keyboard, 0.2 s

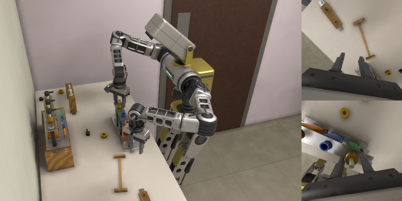R -143 989 1423, 0 100 0, -84 0 54, 45. L -33 960 1025, 0 100 0, -87 0 50, 42. Base. Camera 1983, 2 56 83, 100 -3 0

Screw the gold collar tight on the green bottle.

R> q23
